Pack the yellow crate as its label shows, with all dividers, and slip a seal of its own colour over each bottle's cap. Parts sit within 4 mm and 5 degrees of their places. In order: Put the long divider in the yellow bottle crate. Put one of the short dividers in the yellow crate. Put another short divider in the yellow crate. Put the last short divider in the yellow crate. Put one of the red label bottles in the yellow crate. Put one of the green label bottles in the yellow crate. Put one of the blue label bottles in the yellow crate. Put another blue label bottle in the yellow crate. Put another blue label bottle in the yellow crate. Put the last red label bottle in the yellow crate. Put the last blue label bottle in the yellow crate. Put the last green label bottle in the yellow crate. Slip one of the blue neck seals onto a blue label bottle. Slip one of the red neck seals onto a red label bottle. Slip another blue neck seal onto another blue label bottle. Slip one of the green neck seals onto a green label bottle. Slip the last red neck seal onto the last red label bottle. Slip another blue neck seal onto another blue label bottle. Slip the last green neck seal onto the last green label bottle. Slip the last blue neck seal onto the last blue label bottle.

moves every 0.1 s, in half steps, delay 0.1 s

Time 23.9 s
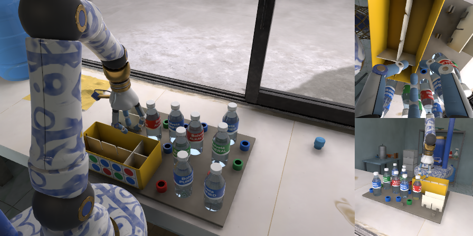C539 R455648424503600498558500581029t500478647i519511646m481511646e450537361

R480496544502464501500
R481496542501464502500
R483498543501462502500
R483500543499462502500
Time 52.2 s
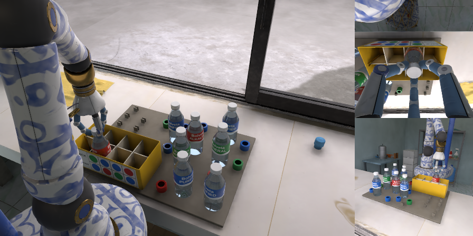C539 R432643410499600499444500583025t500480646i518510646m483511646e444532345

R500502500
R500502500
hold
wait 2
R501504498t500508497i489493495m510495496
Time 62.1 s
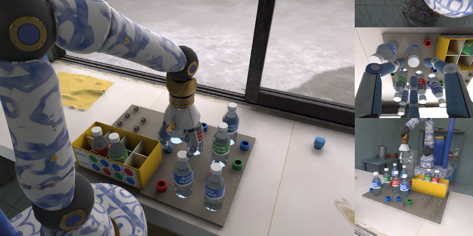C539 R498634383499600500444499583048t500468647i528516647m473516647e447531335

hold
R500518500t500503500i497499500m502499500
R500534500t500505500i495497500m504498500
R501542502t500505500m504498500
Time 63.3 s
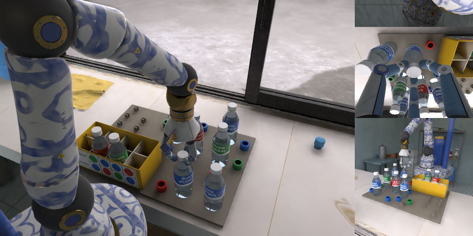C539 R498644383499600500444499583029t500477647i520511647m481510647e452531338

R500498500t500515495i483490492m513493493
R500490500t500514495i483490492m514493493
R498472499m514492493
R493452502t500513494i483489490m516491491
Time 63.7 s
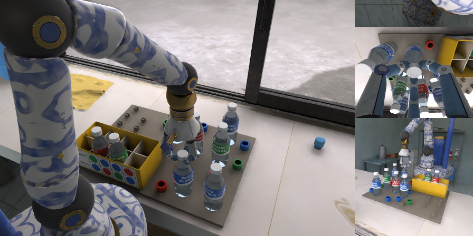C539 R498643383499600500444499583025t500480647i518511647m482510647e452531338

R477428508t500515493i481488489m518490490
R458412515t500516492i479486487m520489488
R437412521
R425422526
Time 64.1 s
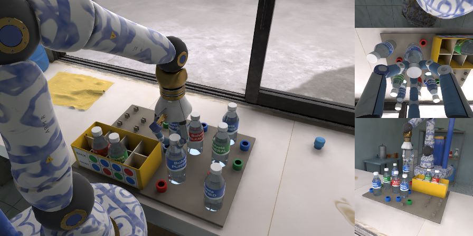C539 R492627385500600500444499583025t500480646i518510647m483510646e443530332

R418434530i479487487m519489489
R414446530
R411462532
R416478529e476504491
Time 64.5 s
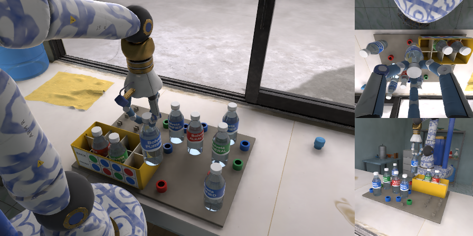C539 R471614392500600500444500583024t500480646i518510647m483510646e431531324

R437502523
R462518514
R484516506
R495504503
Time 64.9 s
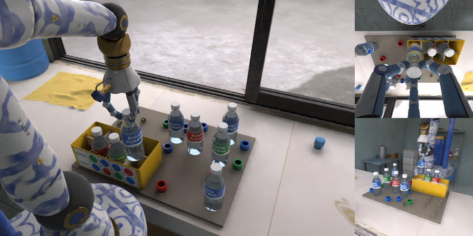C539 R462616396499600500444500583024t500480646i518510647m483510646e430531324

R498498499500500500500
hold
R500500500
R500516500
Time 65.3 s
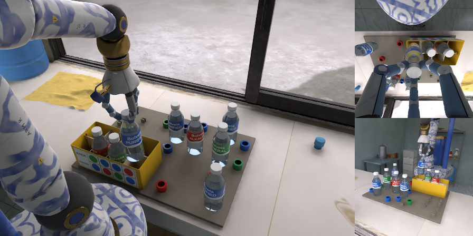C539 R462616396499600500444500583024t500480646i518510647m483510646e430531324

R500534500
R500544500
R500550500
R500564500
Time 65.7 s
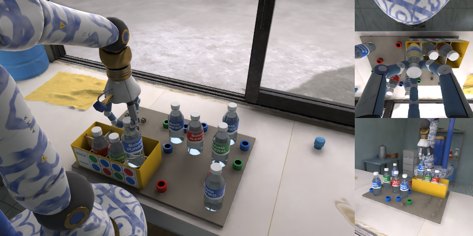C539 R461626396499600500444500583024t500480646i518510647m483510646e433530327

R501574498
R501566498
R500550500
R500530500
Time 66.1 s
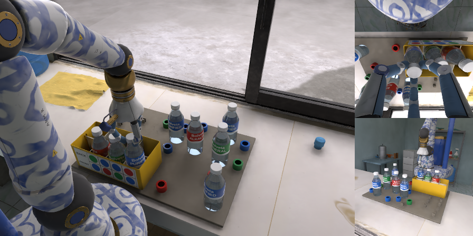C539 R462639396499600500444500583024t500480646i518510647m483510646e438530332

R500516500
R500508500
R500504500
R500502500
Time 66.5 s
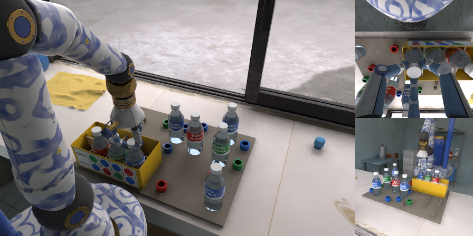C539 R462643396499600500444500583024t500480646i518510647m483510646e441530335

R500502500
hold
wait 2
R501502498t500512494i484489491m515492492
R501504498t500504499i494496498m505497498
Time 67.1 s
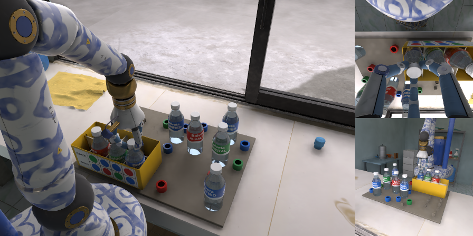C539 R462644396499600500444500583025t500480646i518510647m482510646e441530335

Rt500499500i501500500m499500500
R500498500t500499500i501501500m499501500
R500478500t500498500i501501500m499501500
R502458499t500498500i501501500m498501500
R522448488t500494500i505503500m496502500
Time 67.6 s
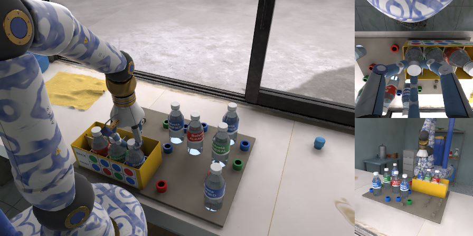C539 R462639396499600500444500583030t500477647i520512647m480512646e438530332

R546448478t500491500i508505499m492504500
R569458471i507504499
R584470465
R591480463
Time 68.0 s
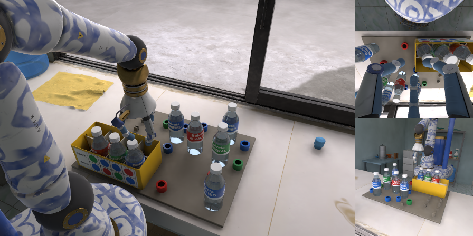C539 R473630391499600501444499583045t500469647i527516646m474515647e436530329

R596486460
R596492458
R596496460
R596502460
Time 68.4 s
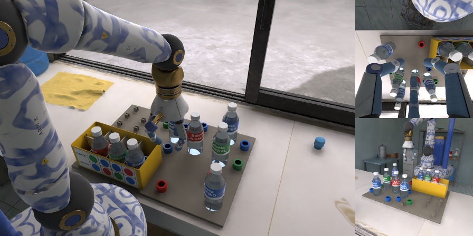C539 R494627382499600501444499583048t500469647i528516646m472516647e440530330

R596508460
R591514461
R581522466
R559530476
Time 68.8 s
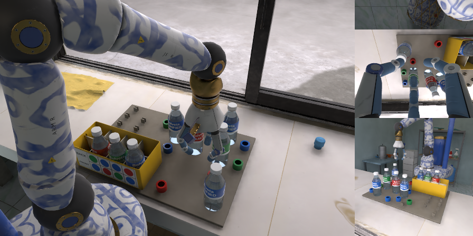C539 R514629374498600501444499583048t500469647i528516646m472516647e450531335

R536532486
R516520494
hold
hold
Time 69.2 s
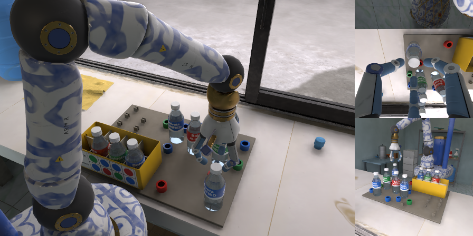C539 R520635371499600500444499583048t500469647i528516646m472516647e458532337

hold
R500516500t500503500i499499500m502499500
R500534500t500505500i497498500m504498500
R500542500t500505500m504498500
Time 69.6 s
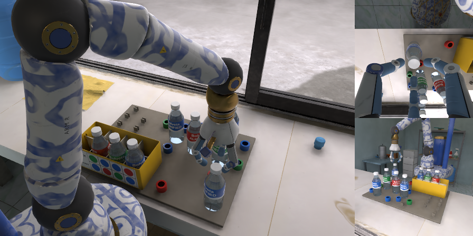C539 R520637371499600500444499583046t500470647i527516646m473515647e458532338

R500540500t500505500i497498500m504498500
R500526500t500505500i497498500m504498500
R500512500t500505500i497498500m504498500
R498504499t500505500i497498500m504498500
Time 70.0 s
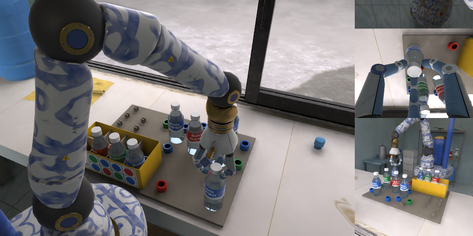C539 R520644371499600500444499583035t500476647i524514646m478513647e462534339

Rt500505500i497498500m504498500
Rt500501500i497498500m504498500
Rt500499500i497498501m500499500
Ri496498501
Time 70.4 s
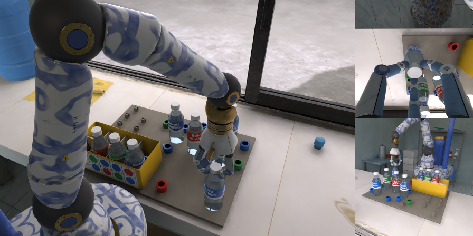C539 R520644371499600500444499583028t500479647i521512646m481511647e463534339

R500496500i496498500m500500499
R499490502t500503499i498499499m503499499
R496476505t500509497i492495496m511495496
R488460511t500515493i485491491m518490491
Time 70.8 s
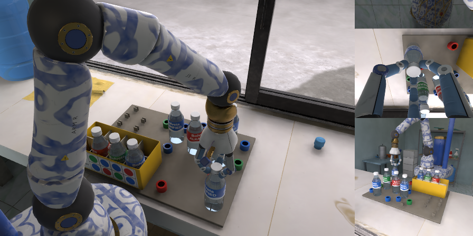C539 R520643371499600500444499583028t500478647i519511647m480511647e462534339

R470442529t500518492i480489488m522487488
R453430544t500516492i479489488
R443428552m520488488
R436430552
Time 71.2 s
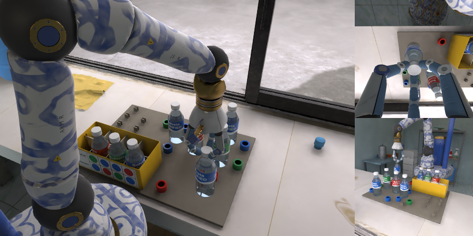C539 R511628380500600500444500583024t500481646i518510646m482510646e451531336

R432432553
R431436550
R427440549
R425442548
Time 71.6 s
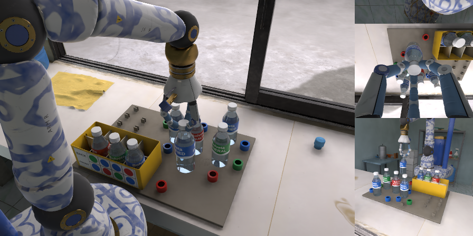C539 R496615391500600500444500583024t500481646i518510646m482510646e443530332

R421444547
R419444547
R418448544
R415450541
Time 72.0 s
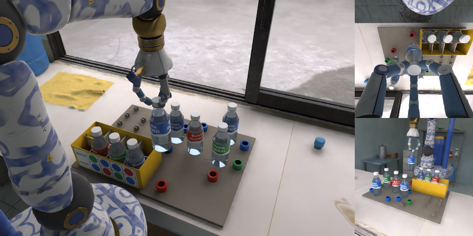C539 R478603401500600500444500583024t500481646i518510646m482510646e438530330

R413454539
R409458537
R406462536
R406468534
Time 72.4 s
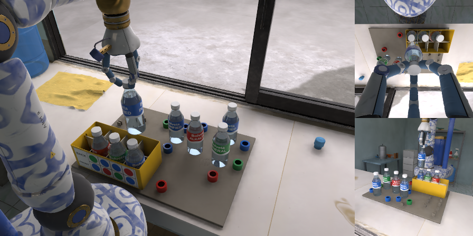C539 R458594409500600500444500583024t500481646i518510646m482510646e437530330

R403476531
R400486528
R399498524
R402514521
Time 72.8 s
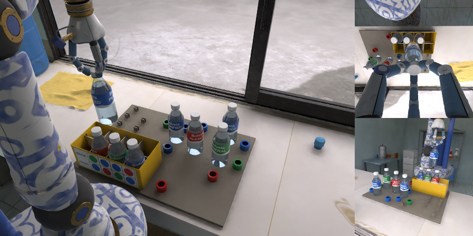C539 R436591415500600499444501583024t500481646i518510646m482510646e438530334

R410538515
R422560510
R444578506
R466586502
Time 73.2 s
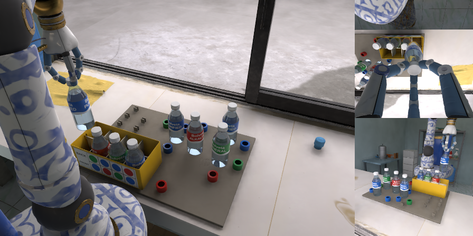C539 R419603417500600499444501583024t500481646i518510646m482510646e439531339

R483574501i479490489m520487489
R494552500
R500526500
hold
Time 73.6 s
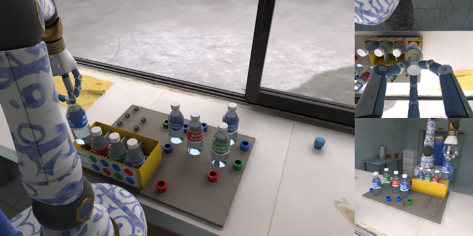C539 R417615417500600499444500583024t500481646i517510646m481510647e440531342

R501498498
R501498498
R501500498t500515493i481490489m522488488
R501512498504500499500
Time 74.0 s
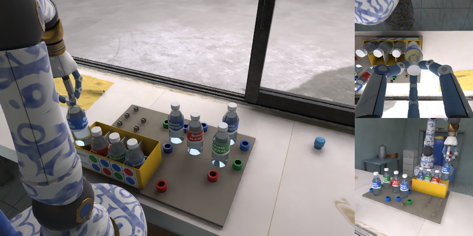C539 R417616417500600500444500583024t500481646i517511646m481510647e440531342

R501526496506500500500
R501540496
R501550498502500501500
R500562500
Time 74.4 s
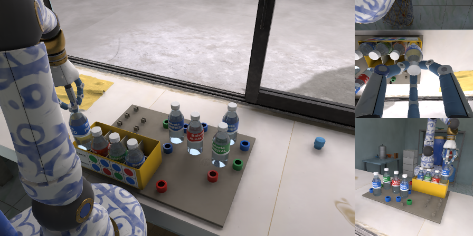C539 R417625417500600503444498583024t500481646i517511646m481510647e441531343

R500568500e521508535
R501560498e521508534
R501542498
R499526498
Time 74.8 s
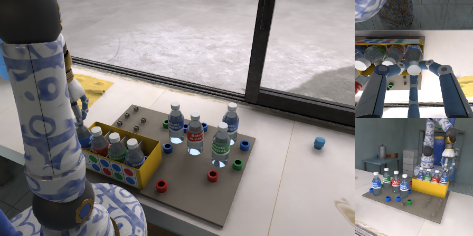C539 R417638417500600503444498583024t500481646i517511646m481510647e445533351

R500516500
R500508500
R500504500
R500502500
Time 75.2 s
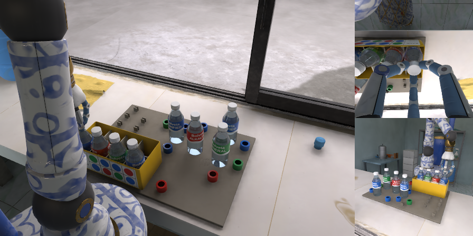C539 R417641417500600503444497583024t500481646i517511646m481510647e445534352

R500502500i481489489m522489487
hold
hold
R500504500t500511495i485492492m517492492
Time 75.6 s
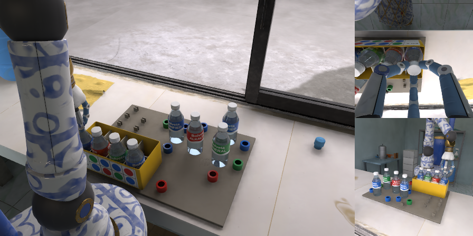C539 R417641417500600503444497583024t500481646i517510646m482510646e445534353

Rt500504499i495497498m506497498
Rt500499500i500501500m499500500
R500498500t500499500i501501500m499500500
R500478500t500498500i501501500m499501500
R506456502t500498500i502501500m499501500
R529448509t500494500i505503500m496503500
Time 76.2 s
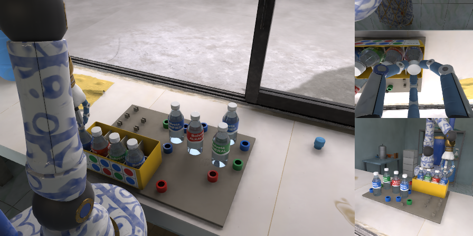C539 R417639417499600503444497583029t500479647i519511646m480511647e445533352

R557452519t500491500i508504500m493504500
R581464529t500492500m494504500
R595476533498500499500
R600484534i502501500
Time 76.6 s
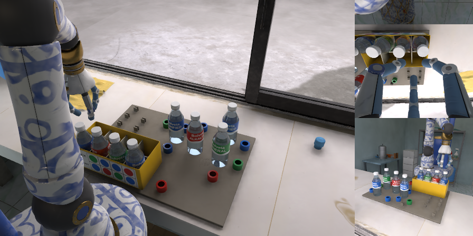C539 R430629421499600503444497583045t500470647i526515646m474515647e446532347

R602488535t500499500
R601492532
R602496535498502499500
R602500535
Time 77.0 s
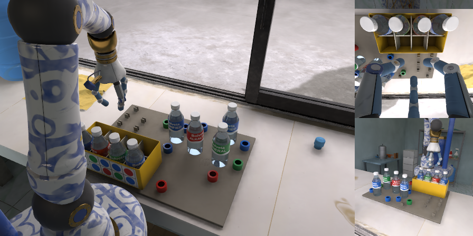C539 R450627428499600502444498583047t500468647i527516646m473516647e452534351

R602504535499500498500
R603506533
R600510534
R596518535
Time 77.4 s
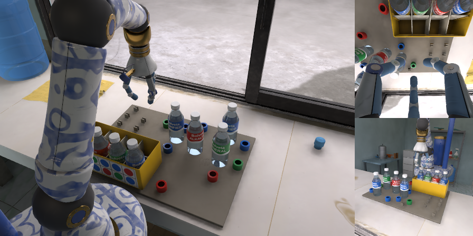C539 R475628437499600500444499583047t500468647i527516646m473516647e466540361

R589524531500500500500
R566528522
R540528514501500498500
R515518507
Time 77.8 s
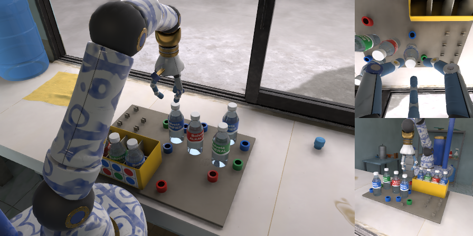C539 R492633442498600500444499583047t500468647i527516646m473516647e474547367

hold
R500500500
hold
R500502500t500503500i498499500m503498500
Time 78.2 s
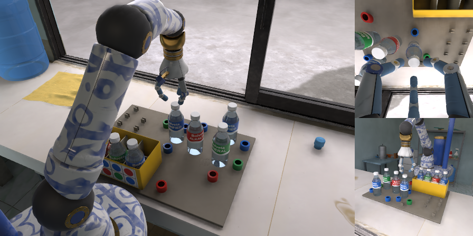C539 R493635443499600500444499583047t500468647i527516646m473516647e474548368

R500516500t500505500i496498500m505497500
R500532500t500505500
R500540500t500505500i496498500m505497500
R498540499t500505500i496498500m505497500
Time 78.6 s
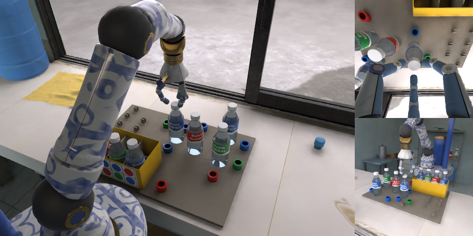C539 R493639443499600500444499583038t500473647i524514646m477513647e475548368

R500526500t500505500i496498500m505497500
R500512500t500505500i496498500m505497500
Rt500505500i496497500m505497500
Rt500500499i496497500m501500500
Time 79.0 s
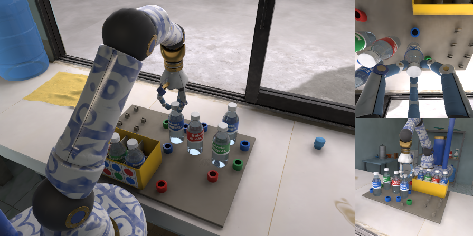C539 R493644443499600500444499583028t500478647i520512647m482510647e476550370

Rt500504498i496497498m506497497
R500502500t500511495i489493494m514492492
Rt500514494i486493492m516491491
Rt500513495
R500498500t500512495
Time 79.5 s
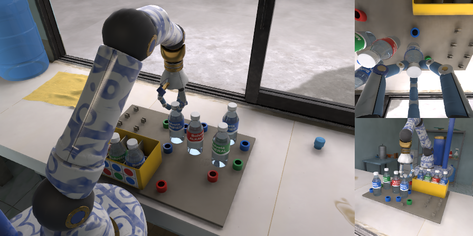C539 R493645443499600500444499583025t500480646i519511646m483510646e476550370

R500494500
R498484499
R496468499t500513494i484491492m517490491
R485448493t500514494i482490491m519489490
R468428488t500516493i481489489m520487488
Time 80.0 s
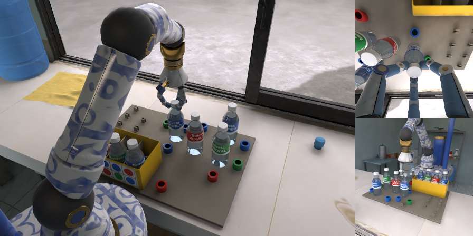C539 R492640443499600500444499583025t500480646i519511646m483510646e474548368

R449424483
R434430478
R426440476
R418446473
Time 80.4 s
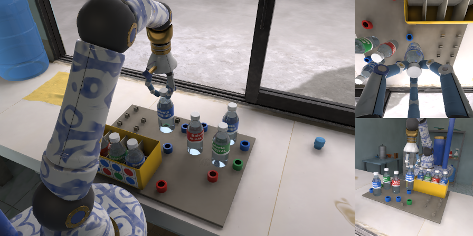C539 R483627440500600501444499583025t500480646i518510646m483510646e467542362

R414452472
R412460472
R413466470
R411472469
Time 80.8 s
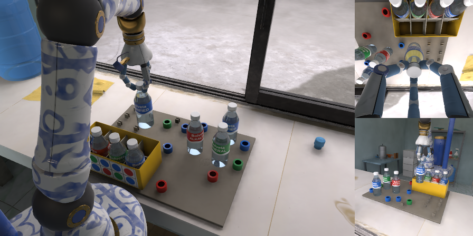C539 R464617434500600501444499583025t500480646i518510646m483509646e457536354

R411480471
R414490472
R432502477
R457514485
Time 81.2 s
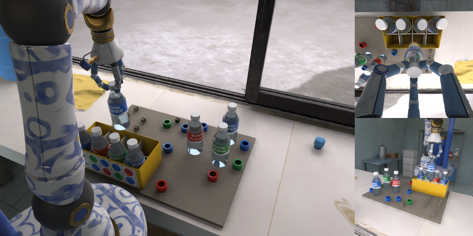C539 R443613427500600500444500583025t500480646i518510646m483509646e447532346

R477518493
hold
hold
Ri481490490
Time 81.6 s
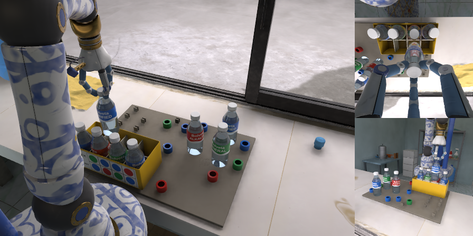C539 R439616425500600500444500583025t500480646i518510646m483509646e446532347

hold
R500508500
R500524500501500498500
R500538500
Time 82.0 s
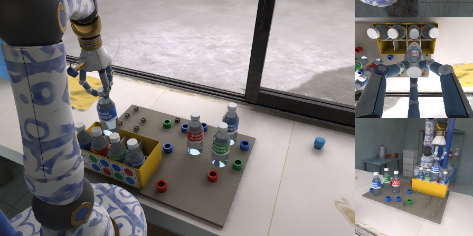C539 R439617425499600500444500583025t500480646i518511646m483509646e447532347

R501548498
R501558498
R500570500
R500570500e524514532
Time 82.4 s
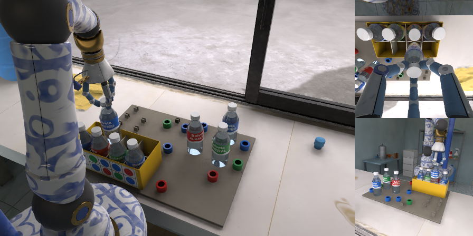C539 R439628425500600500444500583025t500480646i518511646m483509646e449533350

R501558498
R501540498
R500522500
R500512500
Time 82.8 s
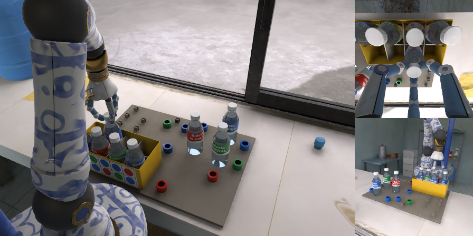C539 R439642425500600500444500583025t500480646i518511646m483509646e453536357

R501506498
R501502498
R500502500
hold
